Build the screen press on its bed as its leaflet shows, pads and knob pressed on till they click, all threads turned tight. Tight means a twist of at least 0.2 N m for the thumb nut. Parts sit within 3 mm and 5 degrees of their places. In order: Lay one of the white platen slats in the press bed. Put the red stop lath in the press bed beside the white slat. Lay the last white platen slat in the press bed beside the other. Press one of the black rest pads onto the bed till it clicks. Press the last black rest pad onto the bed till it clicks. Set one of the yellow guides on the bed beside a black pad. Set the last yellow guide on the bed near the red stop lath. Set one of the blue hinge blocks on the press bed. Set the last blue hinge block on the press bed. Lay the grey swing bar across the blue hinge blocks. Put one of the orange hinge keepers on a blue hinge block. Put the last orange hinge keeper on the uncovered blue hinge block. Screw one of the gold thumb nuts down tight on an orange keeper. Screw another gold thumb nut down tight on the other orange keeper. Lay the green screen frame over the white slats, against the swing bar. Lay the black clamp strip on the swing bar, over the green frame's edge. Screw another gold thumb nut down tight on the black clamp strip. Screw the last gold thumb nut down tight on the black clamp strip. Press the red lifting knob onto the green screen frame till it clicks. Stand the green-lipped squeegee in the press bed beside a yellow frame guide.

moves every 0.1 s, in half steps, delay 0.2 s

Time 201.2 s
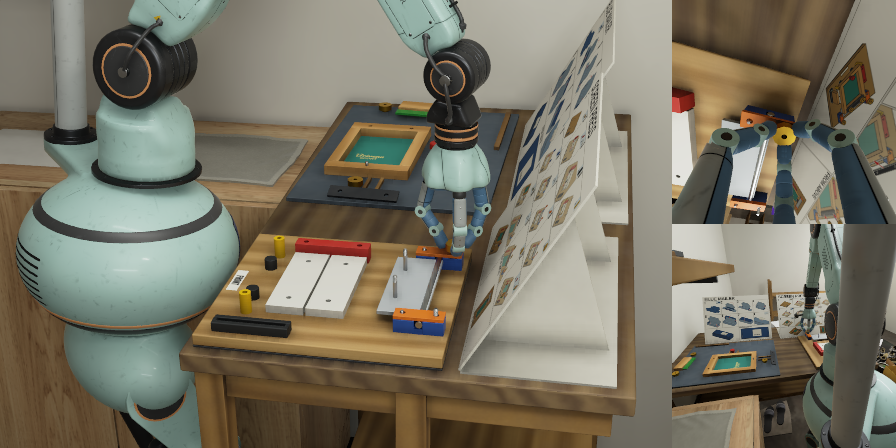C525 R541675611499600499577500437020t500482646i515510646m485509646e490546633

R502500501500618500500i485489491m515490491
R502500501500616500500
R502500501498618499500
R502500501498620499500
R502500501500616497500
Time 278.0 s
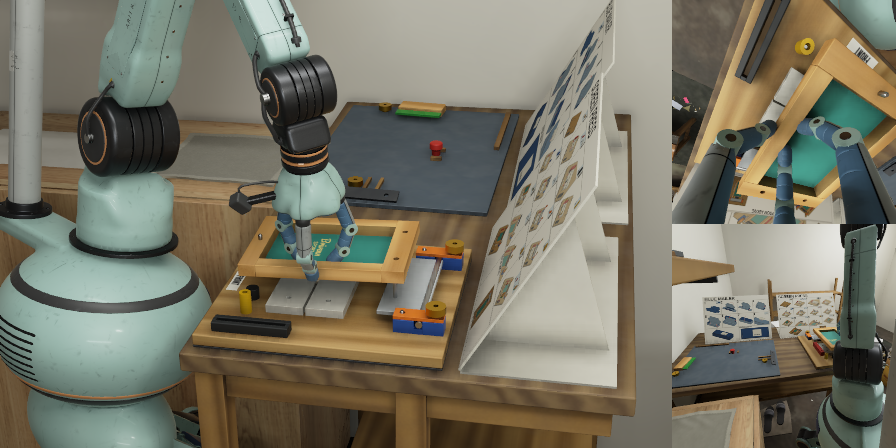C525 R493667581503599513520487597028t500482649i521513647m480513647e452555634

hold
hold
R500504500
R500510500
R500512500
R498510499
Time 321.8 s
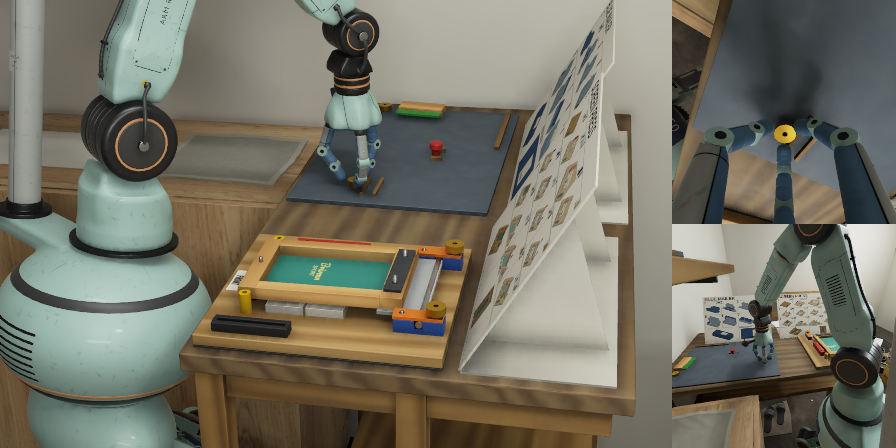C525 R505683694500600500598500479028t500477646i519511647m481511646e451557666

hold
hold
hold
R506500499
R508500499
R506500499
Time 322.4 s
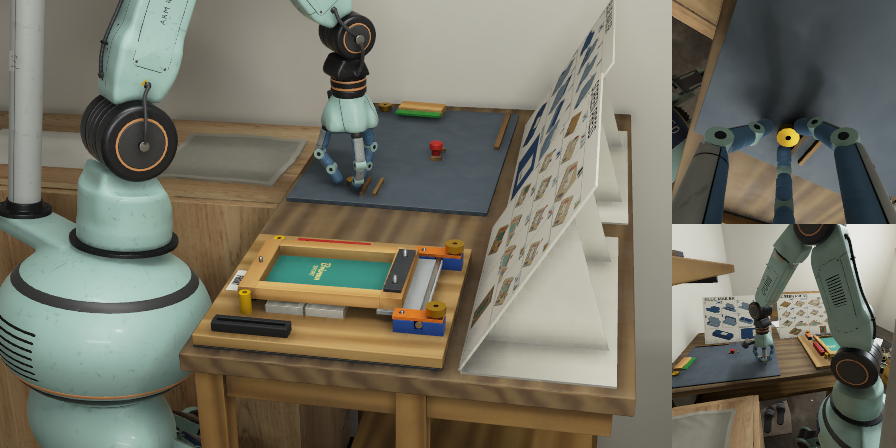C525 R504684694500600500598500479029t500477646i519511647m480511647e451557667

R503500500
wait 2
Rt500505500i495497500m504498500
hold
Rt500505500i495497500m504498500
Rt500501500i498499499m501500500
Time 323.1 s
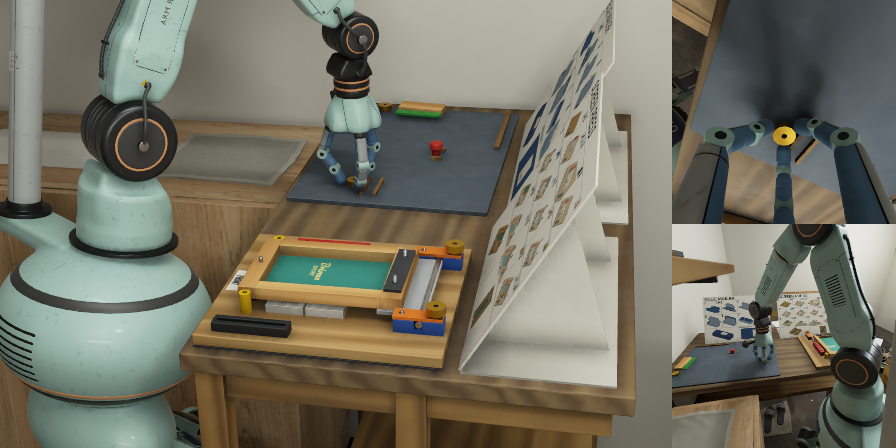C525 R505684694500600500598500478027t500478646i518510647m481511647e452558667

Rt500505498i492496496m507496497
Rt500510495i486492492m513492493
Rt500513493i482490490m517490490
Rt500511495i486492492m514492492
Rt500508496i489494494m512494494
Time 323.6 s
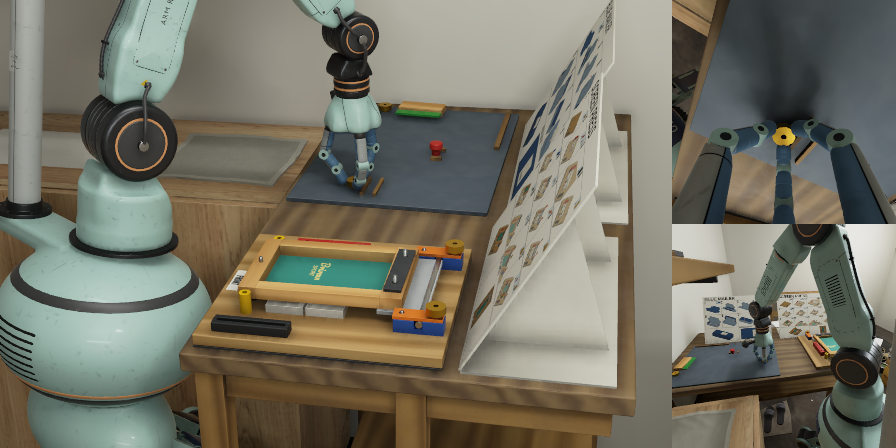C525 R505684694500600500598500478021t500482646i515509646m483509646e452558667

hold
hold
R500488500
R500476500
R500466500
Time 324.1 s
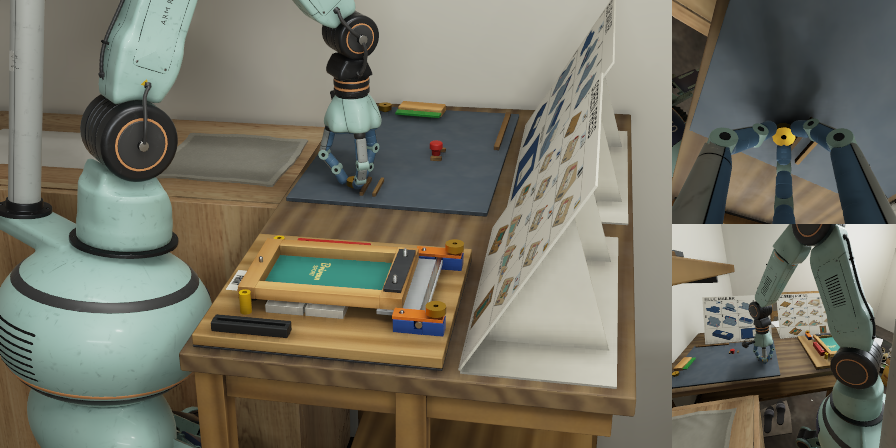C525 R505683694500600500598500479021t500482646i516508646m484509646e451557666

R500454500
R500434500
R500422493500496500500
R504428463500484500500t500509496i487493493m513492493
R509444428500472500500t500511495i485493492m515491492
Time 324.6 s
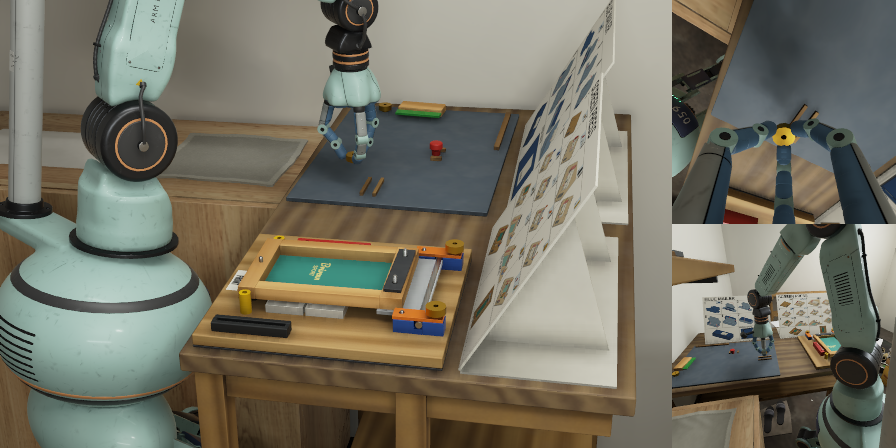C525 R505668693500600500598500480021t500482646i516508646m484509646e442554661

R515470400498462499500t500512495i484492491m516491491
R515492386497456500500
R514500380499454502500
R515502378497452500500i484492492
R515502378497452500500
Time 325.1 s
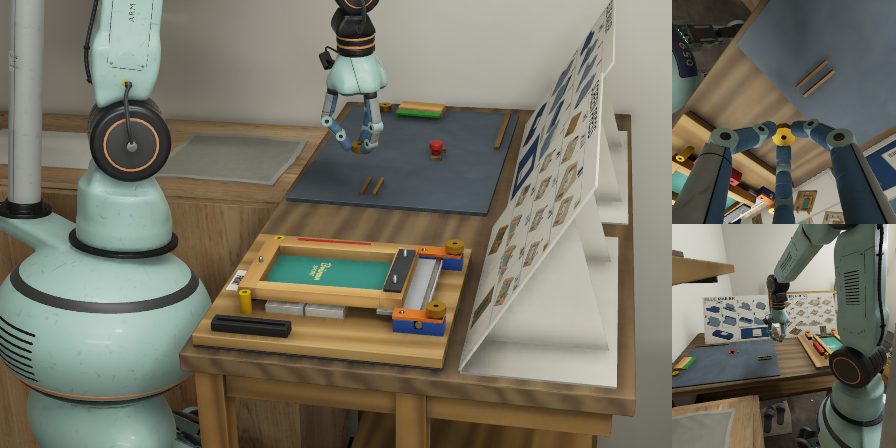C525 R509660667500600501599500515020t500482646i515508646m484509646e435552657

R517502377497450500500
R517502377497450500500
R515502378497452500500
R517502380498454499500
R517502377498452499500
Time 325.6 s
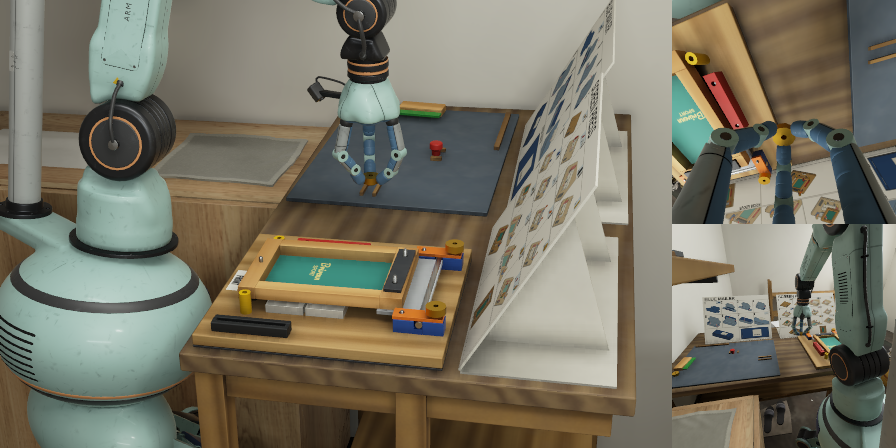C525 R512660637500600501584500554020t500482646i515509646m484509646e439552656

R517502377497452500500
R518502375497452500500
R518502378497452500500
R515504383497454500500
R514512394498458499500
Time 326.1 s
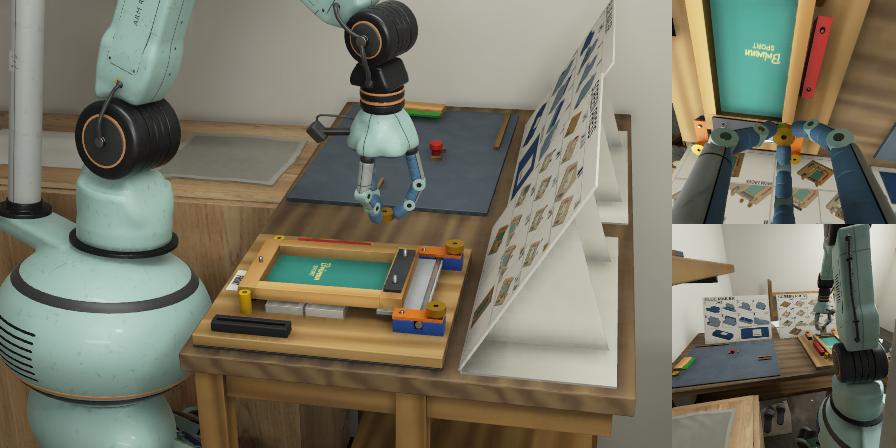C525 R517660600500600501548499588020t500482646i515509646m484509646e454556644

R511522415498466499500
R508532451497480500500
R503534482
R501524496498498499500t500510495i487494493m514492492
Rt500508497i489495495m512493494
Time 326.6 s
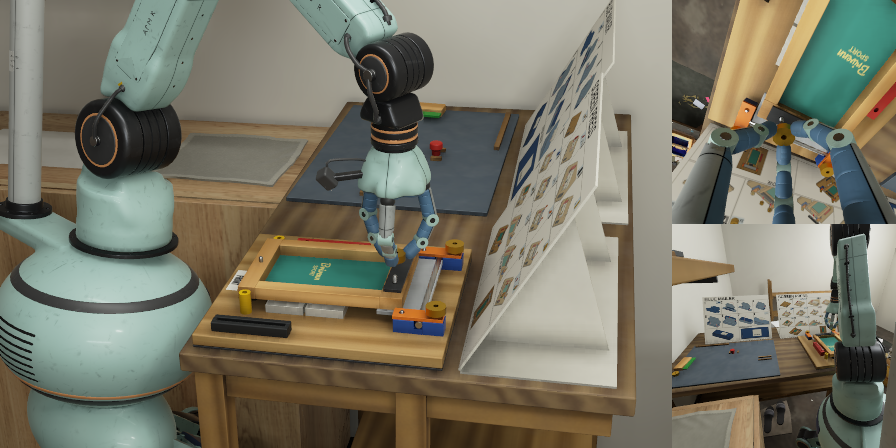C525 R519666582499600501525500597020t500482646i515509646m484509646e463560633

hold
hold
R498502499500494500500t500508496
R497506498500486500500
R498506499500476500500
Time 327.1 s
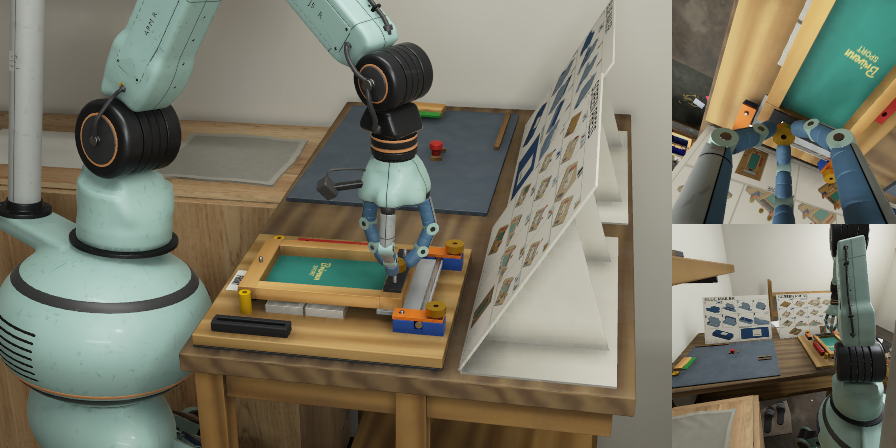C525 R519667582500600500523500597021t500482646i515509646m483509646e463561632

R500506500500466500500
R500506500500458500500
R501504498500452500500
R501504498500448500500
R500506500500448500500t500510496i487494494m514493493
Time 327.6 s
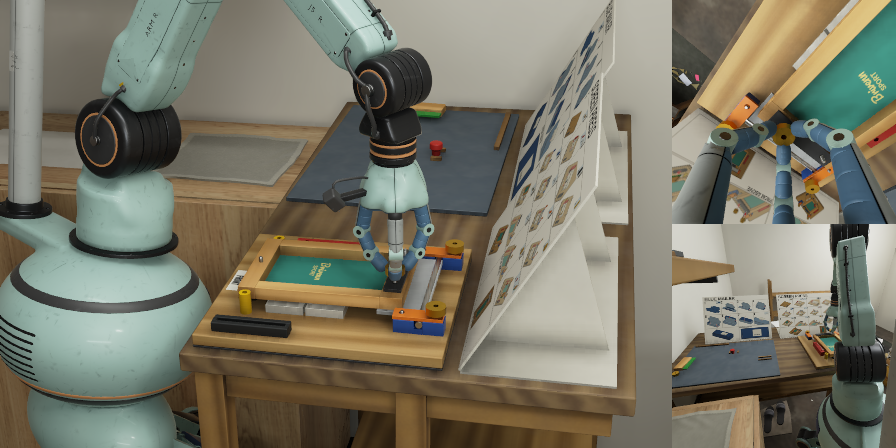C525 R519669582500600501489499599021t500482646i515509646m483509646e464561632

R500506500498454499500t500511495i486493493m515492492
R500504500498460499500t500512495i484492492m517491491
R500502500500472500500t500510496i486493493m514492492
R500502500500482500500t500508496i488494494m513493493
Ri489493494
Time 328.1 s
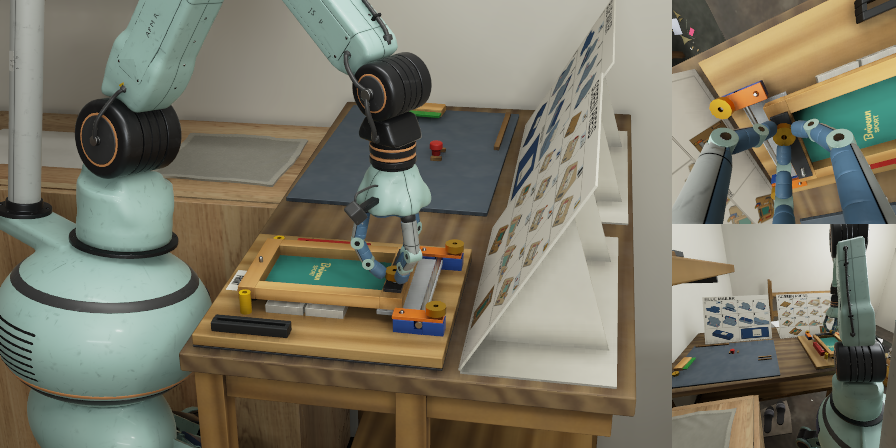C525 R519670582500600500453500588020t500482646i515509646m483509646e464561632

R502502501500498500500t500510495i488491493m516493492
Rt500511495i487490493m518493491
Rt500512495i486490492
R500502500500508500500
R500502500500550500500
R500502500500594500500
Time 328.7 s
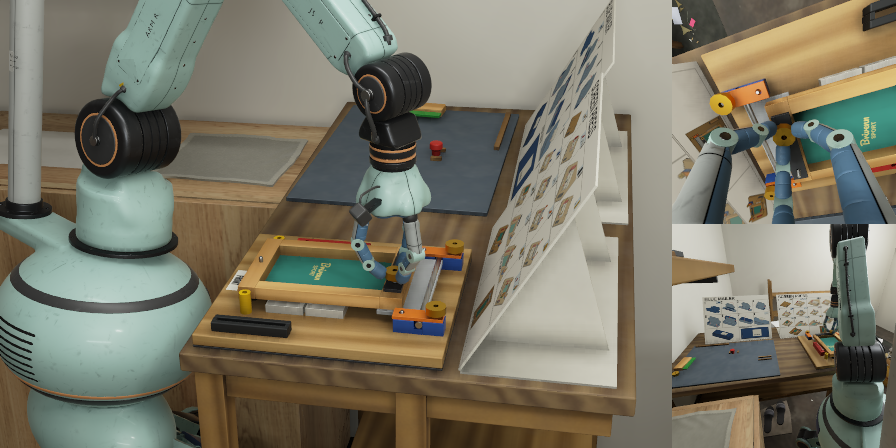C525 R519670581500600500449500586020t500482646i514510646m483508646e464561632

R500502500500614500500
R501502498500616500500i484493492m516490491
R501502498501618498500
R500502500501618498500
R501502498500618500500
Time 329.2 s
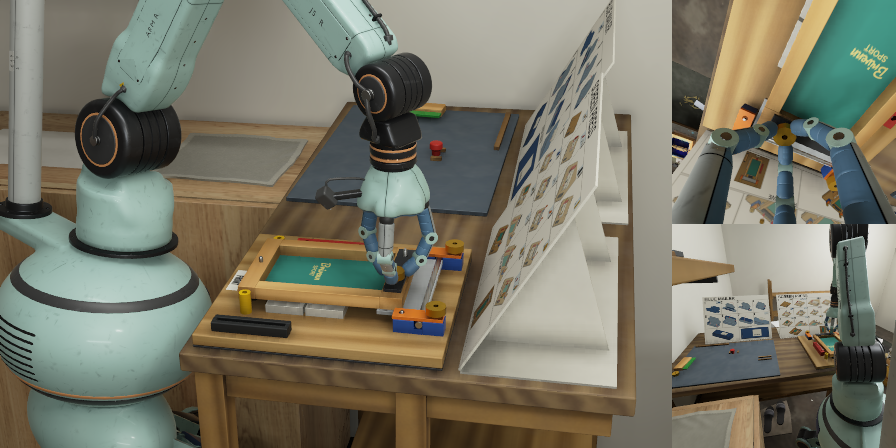C525 R519670582500600500536500593020t500483646i517508646m485511646e465561632

R501502498502618501500i482494491m515488491
R501502498500618500500
R501502498500618500500
R501502498500618500500
R501502498500616500500
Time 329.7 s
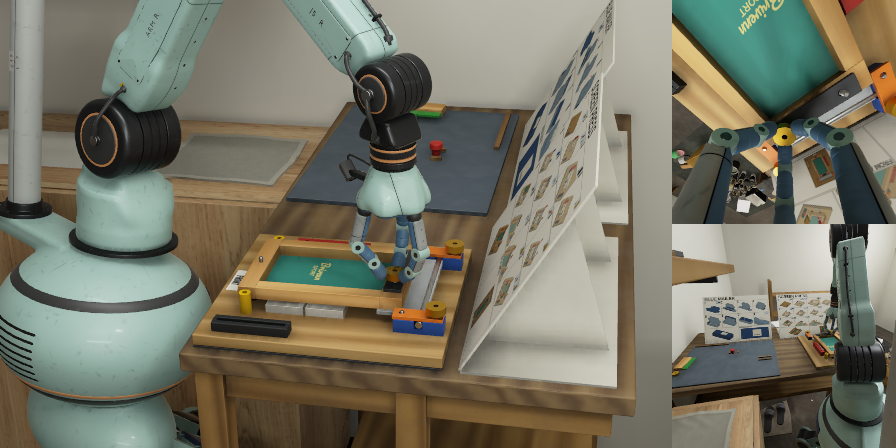C525 R519670582500600500600500497020t500483646i516508646m485510646e465561632

R501502498500618500500
R500502497501620498500
R500502497498618499500
R500502497500618500500i482495491m514489491
R501502498500618500500
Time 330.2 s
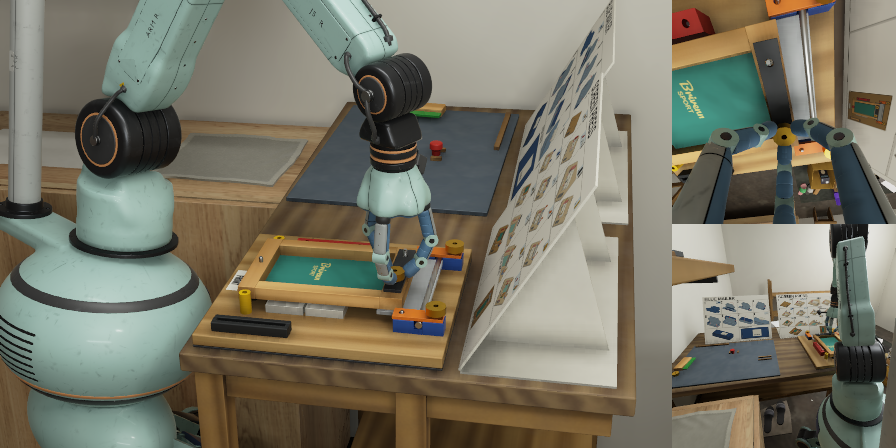C525 R519670582500600500542500409020t500482646i516508646m485510646e465561632

R500502497500616500500
R498502499500616500500
R498502499500620500500
R498502499500618500500
R500502500500618500500
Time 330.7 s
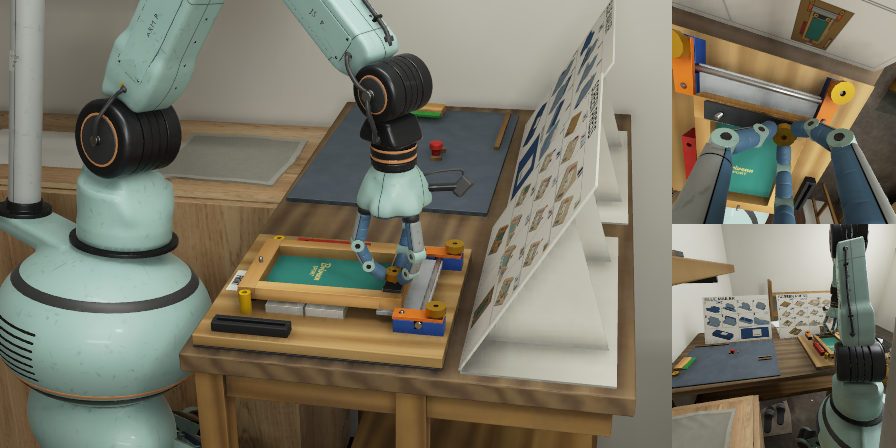C525 R519670581500600500436500423020t500482646i515509646m484509646e465561631

R500502500500618500500
R499502502500618500500
R499502502500618500500
R499502502500608500500
R499502502500568500500
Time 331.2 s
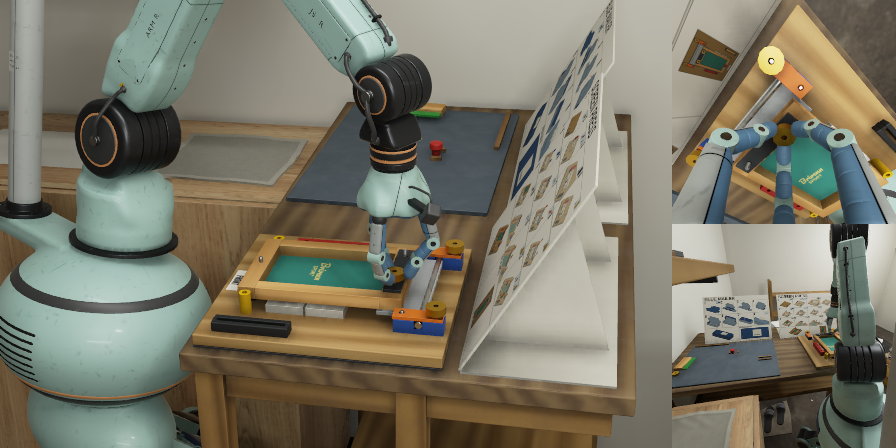C525 R519670581501600500401500513020t500483646i515509646m484509646e465561631

hold
hold
hold
R502502501502490501500t500506497i491497496m508495496
R502502501502474501500t500501500i499500500m501500500
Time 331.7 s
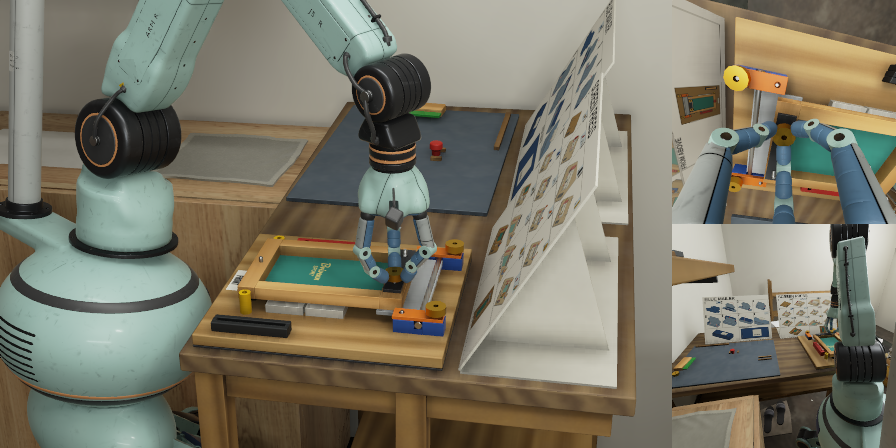C525 R519670581501600500414501551020t500483646i515509646m484509646e464561631

R499502502500438500500t500498500i502501500m498501500
R499502502500402500500t500496500i504501500m497502500
R499502502500386500500t500496500i503501500
R500500500500382500500
R500498500500384500500t500498500i502501500
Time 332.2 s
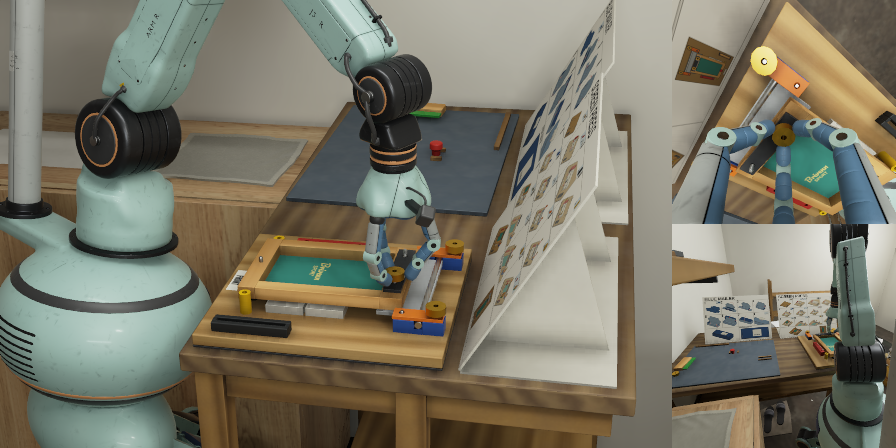C525 R519671582500600501400500499026t500479646i518510646m481510646e465561631

R500500500500384500500i502501500
R500500500500384500500t500499500
R500500500500384500500
R500498500501384498500
R500500500501384498500m499501500
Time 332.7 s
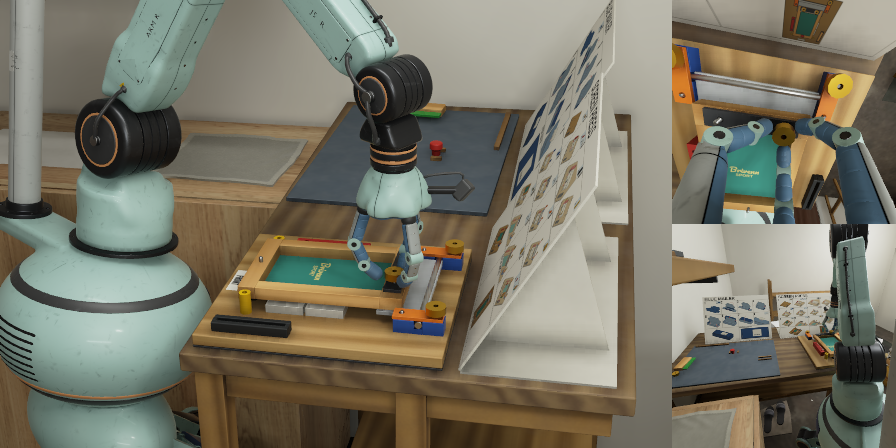C525 R519671582500600500466500406031t500476646i520512646m480511646e465561631

R500500500500386500500
R500500500500384500500
R500500500500384500500
R500500500500384500500
R500500500500382500500
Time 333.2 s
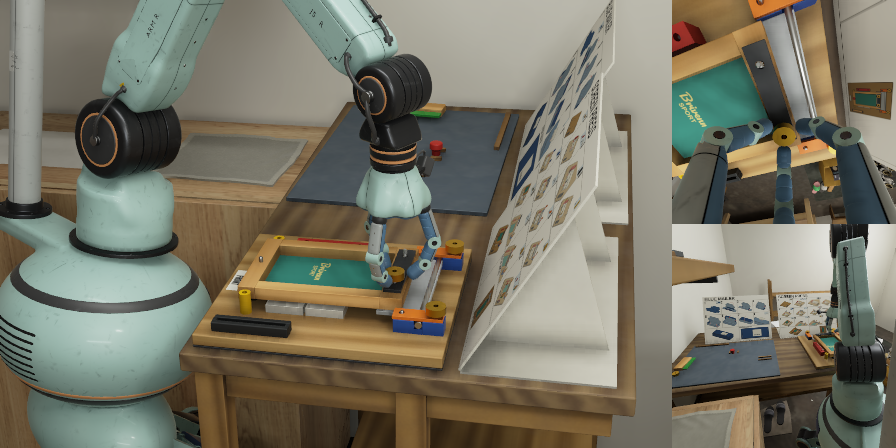C525 R519670582500600501568500426032t500476646i521512646m479512646e465561631

R500500500500382500500
R500500500500384500500
R500500500500386500500
R500500500500386500500
R500500500500384500500
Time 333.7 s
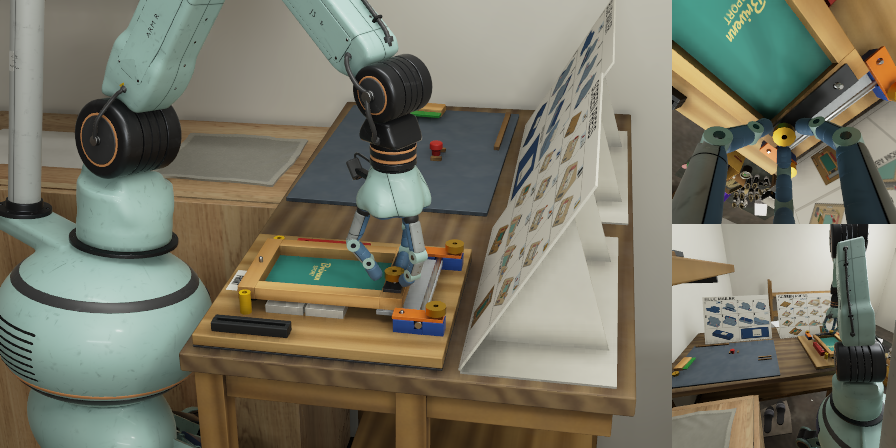C525 R519670582500600501596500527032t500476646i521512646m479512646e465561631

R500500500500382500500
R500500500500384500500
R500500500501384498500
R500500500501384498500
R500500500498384499500
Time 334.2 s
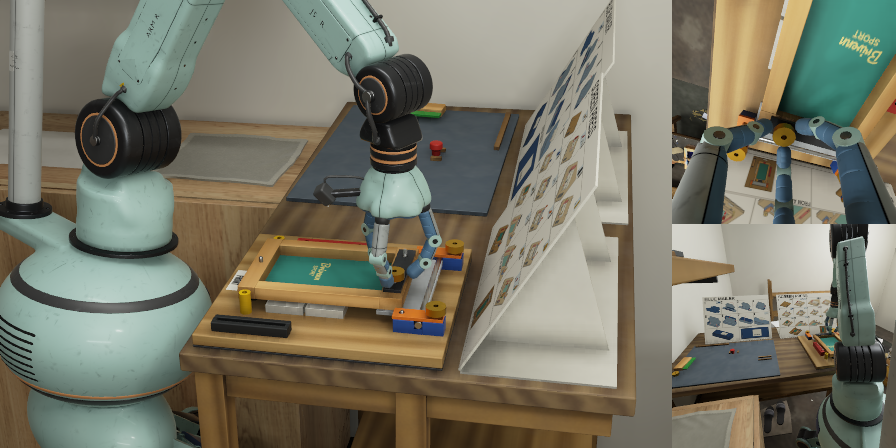C525 R519670582500600501520499598032t500476646i521512646m479512646e465561631

R500500500498392499500
R500500500500432500500
R500500500500478500500
hold
R500500500500500500500
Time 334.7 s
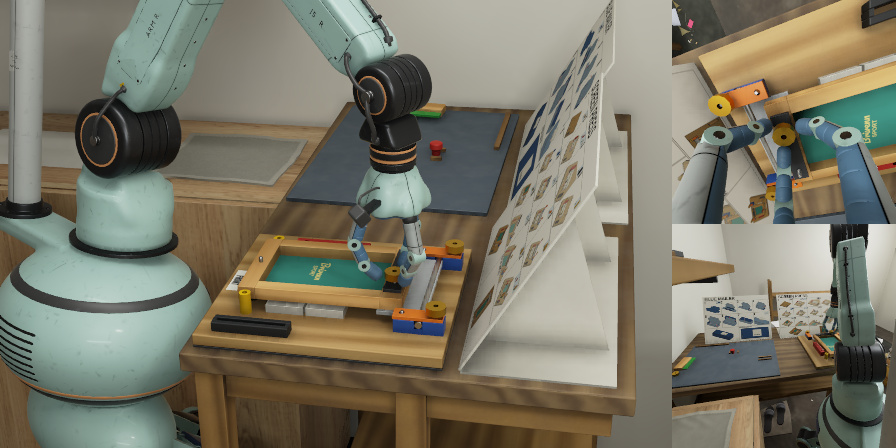C525 R519670582500600501448500586032t500476646i521512646m479512646e465561631

hold
Rt500504500i496498500m503498500
hold
Rt500505500i496498500m503498500
Rt500505500i496498500m503498500
Rt500499500i496497500m503498500
Rt500499500i500499500m504498501
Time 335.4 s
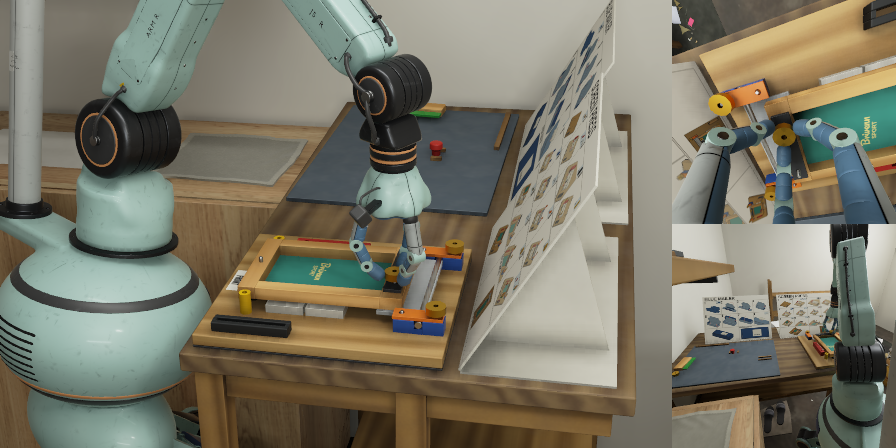C525 R519670582500600501448500586025t500480647i517510647m481511646e465561631

Rt500505498i496497498m503499499
Rt500511496i490494494m508496495
R500500500500508500500t500512495i487493493m511494493
R500500500500550500500t500510496
R499500502500594500500m510494495
R499500502500614500500t500510496i487494494m510493495
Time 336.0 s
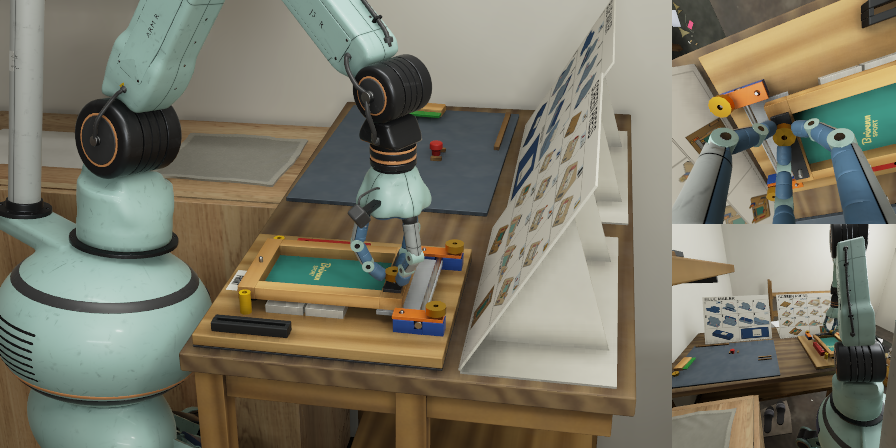C525 R519671581500600501462500593021t500482646i516508646m484510646e465561631

R500500500500618500500t500511495i485494493m512492494
R500500500502616501500t500512494i483493491m513491492
R502500501502616501500t500513494i482493491m514490492
R502498501500618500500
R500498500500618500500
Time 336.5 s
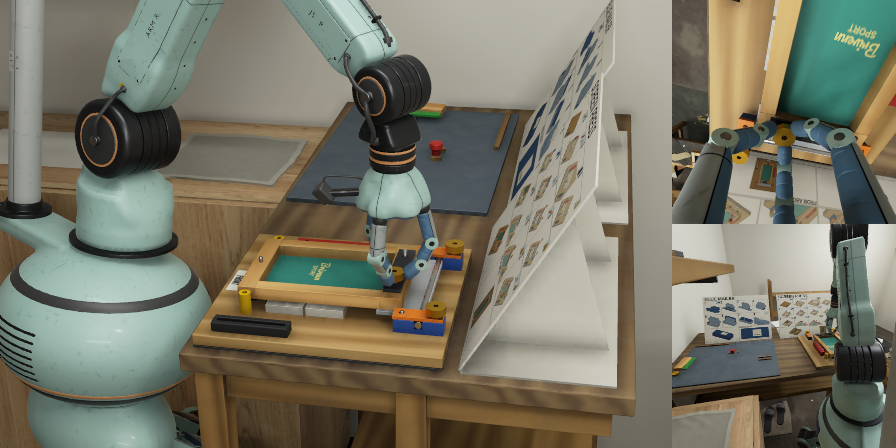C525 R519671582500600501556499583020t500482646i516508646m484510646e465561631

R500500500500618500500
R501500498500620500500
R501498498500618500500
R501498498500618500500
R500500500500618500500
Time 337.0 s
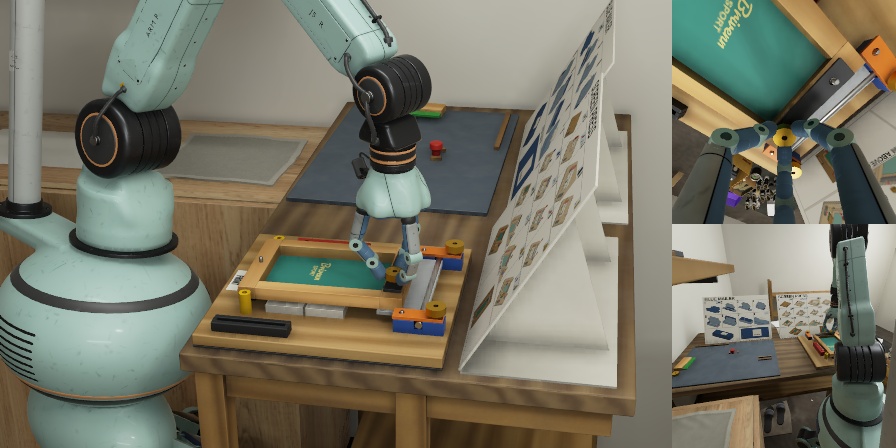C525 R519671582500600501597500475020t500482646i516509646m484510646e465561631

R500500500500618500500
R500498500500618500500
R500498500500616500500
R498500499500618500500i482494491
R498500499500620500500
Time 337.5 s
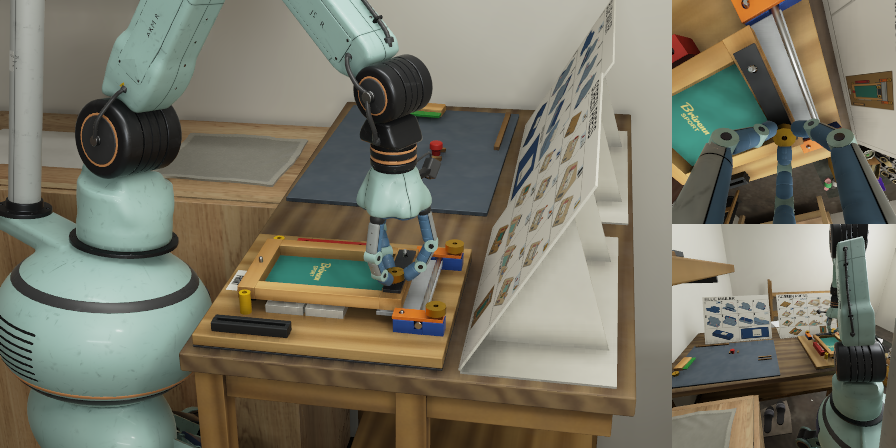C525 R519671582500600500531500405020t500483646i515509646m484510646e465561631

R500498500500618500500
R500498500500618500500
R499500502500618500500
R499500502500618500500
R499498502500618500500
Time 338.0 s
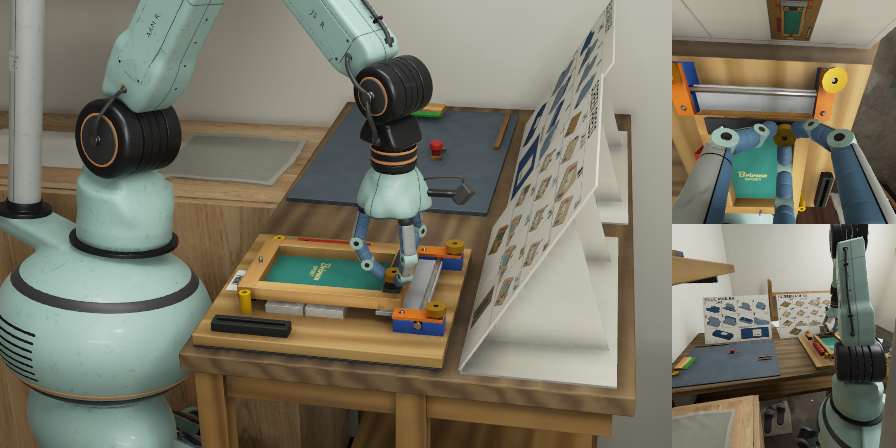C525 R519671581500600501421500439020t500483646i515509646m484510646e465561631

R499498502500618500500
R499500502500618500500
R500500500500610500500
R500498500500568500500
R500498500500524500500
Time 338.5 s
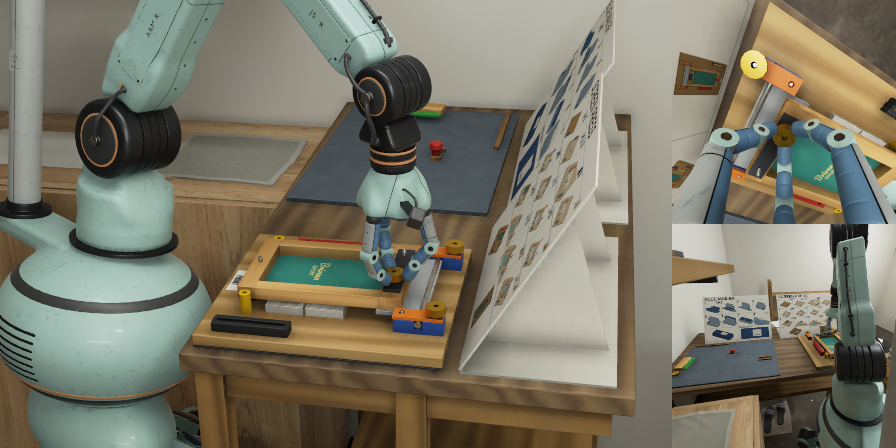C525 R519671582500600500406500533020t500483646i515509646m484510646e465561631

hold
Rt500508496i487497494m510493495
R500500500500500500500
hold
R499498502500496500500t500504498i493498497m506496497
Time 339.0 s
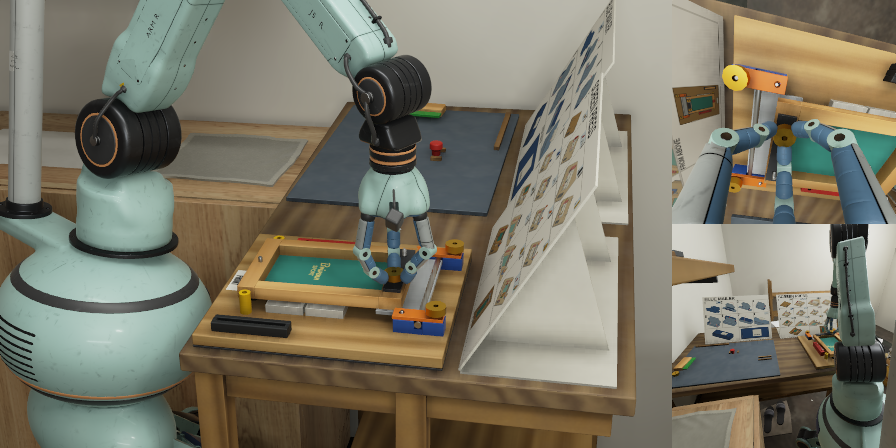C525 R519671581500600500414500552021t500483646i515510646m483510646e465561631

R499498502500486500500t500501500i500499500m501500500
R500500500500458500500t500498500i502500500m499501500
R500500500500418500500t500496500i504501500m497503500
R500500500500392500500i503501500
R500500500500386500500
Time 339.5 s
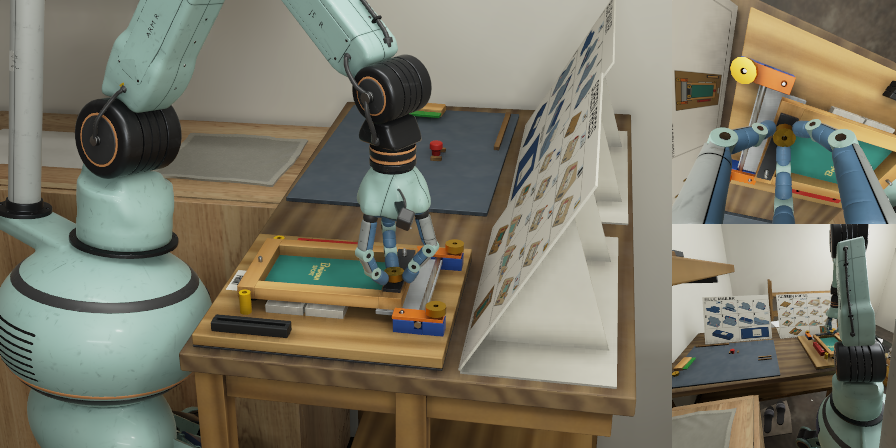C525 R519671582500600501405500530024t500480646i516511647m481510647e465561631

R500500500500384500500t500498500i502501500
R500500500500384500500i502501500
R500500500500384500500
R500500500500384500500t500499500
R500500500500384500500i501500500
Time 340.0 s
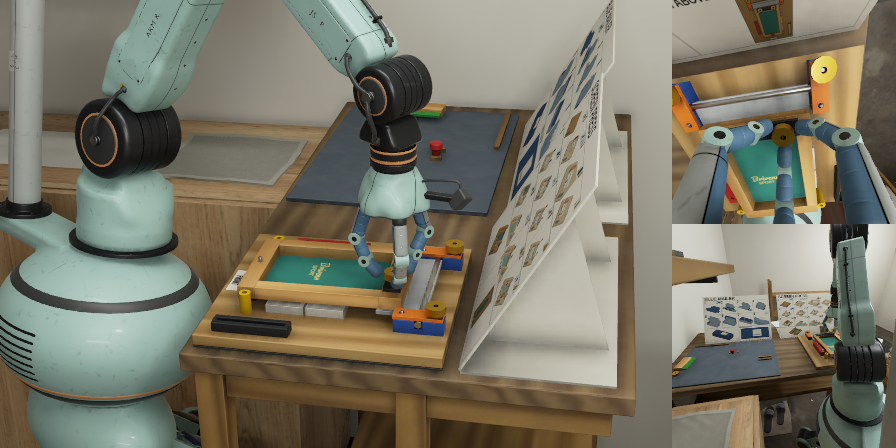C525 R519671582500600501437500423031t500476646i520512647m479512646e465561631

R500500500501384498500
R500500500501384498500
R500500500500384500500
R500500500500386500500
R500500500500384500500
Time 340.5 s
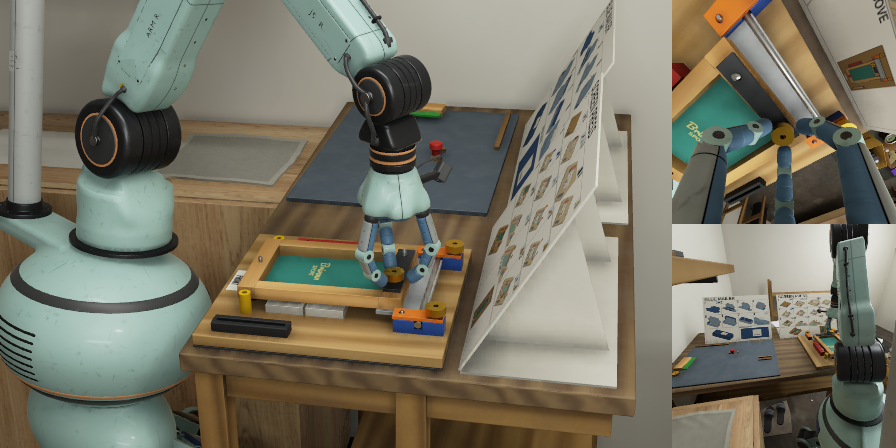C525 R519671582500600501540501408032t500476646i521512647m479512646e465561631

R500500500500384500500
R500500500500384500500
R500500500500384500500
R500500500500382500500
R500500500500384500500
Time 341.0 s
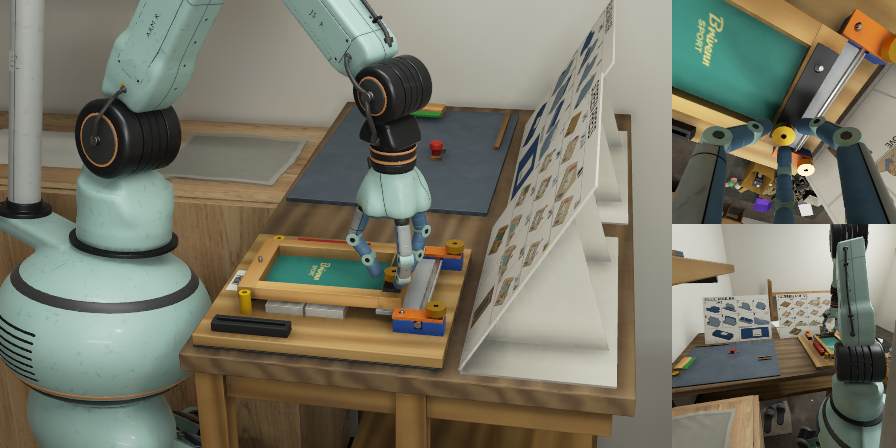C525 R519671582500600501599500483032t500476646i521512647m479512646e465561631

R500500500500384500500
R500500500500384500500
R500500500500386500500
R500500500501386498500
R500500500501382498500
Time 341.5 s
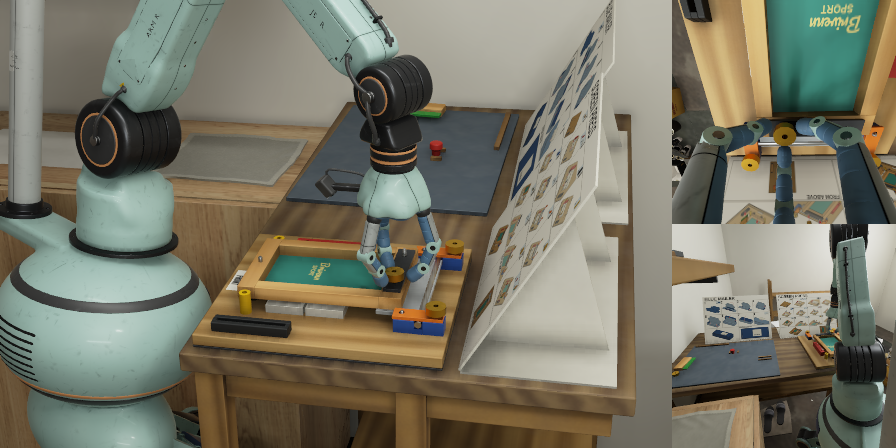C525 R519671582500600501551500586032t500476646i521512647m479512646e465562631

R500500500498384499500
R500500500498384499500
R500500500500410500500
R500500500500456500500
hold
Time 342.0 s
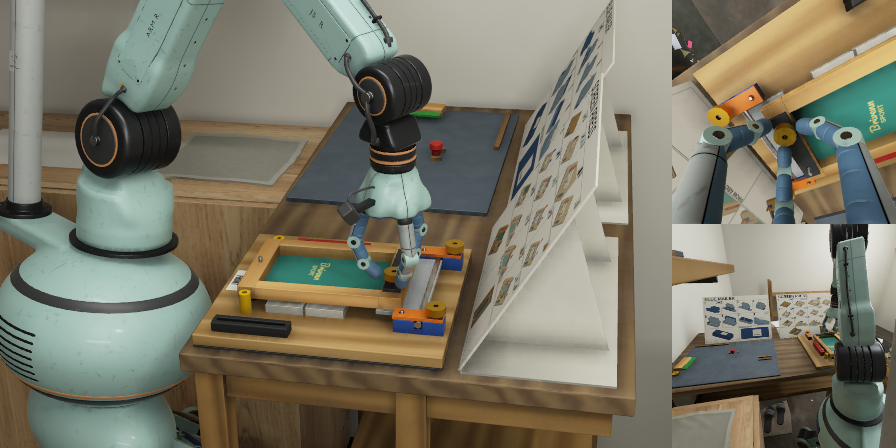C525 R519671582500600501453499588032t500476646i521512647m479512646e465561631

hold
Rt500504500i496497500m503497500
hold
Rt500504500i496497500m504498500
Rt500504500i495498500m504498500
Rt500504500i499500500m500501500
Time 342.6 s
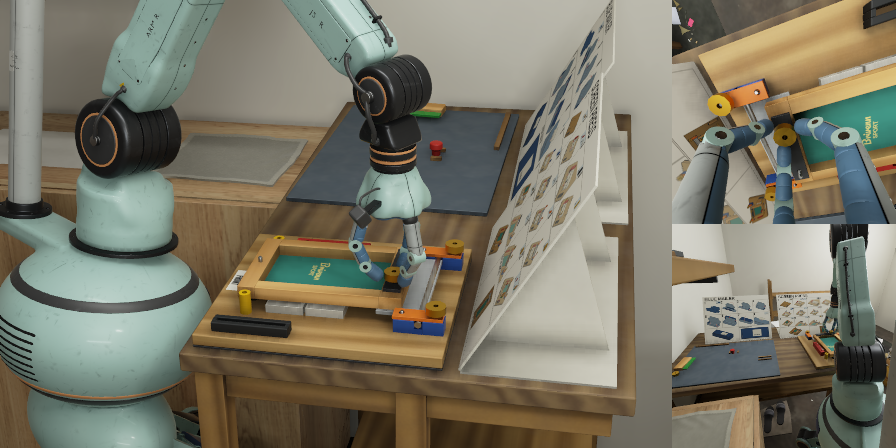C525 R519671582500600501449500586026t500479646i518510647m482510646e465561631

Rt500505500
Rt500504498i493496496m507496497
Rt500508496i486492493m514492494
R500500500500508500500t500511494i482489490m518489491
R500500500500548500500m517491491
R500500500500594500500t500511494
R498500499500614500500i482491491m515492492
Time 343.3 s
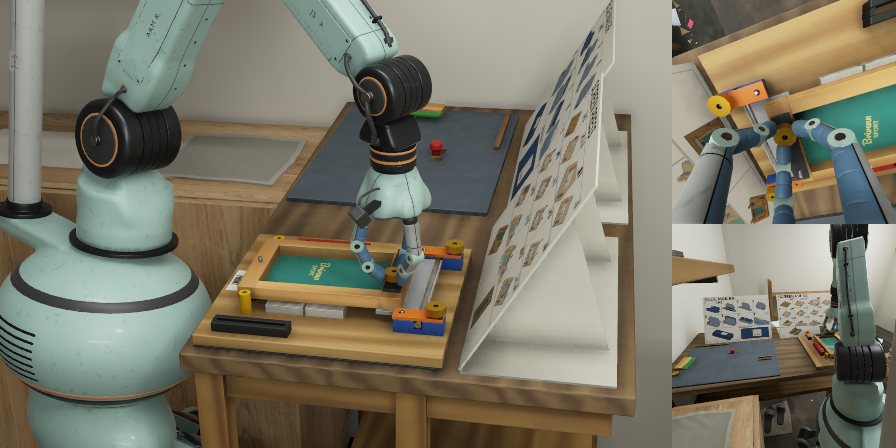C525 R519671582500600501456500590020t500483646i516509646m484509646e465561631

R500500500500618500500
R500498500502618501500
R500498500502618501500
R500500500500618500500
R500500500500620500500
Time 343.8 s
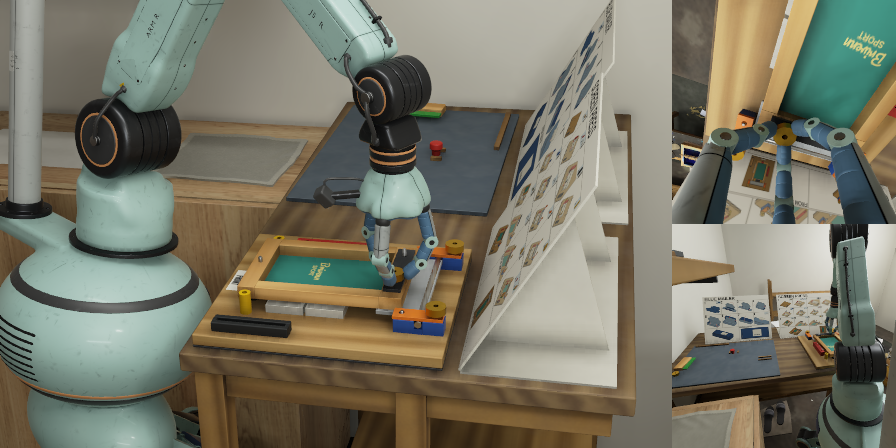C525 R519671582500600501548499588020t500483646i517508646m484509646e465561631

R500500500500618500500
R501500498500618500500
R501498498500618500500
R500500500502616501500
R500500500502618501500
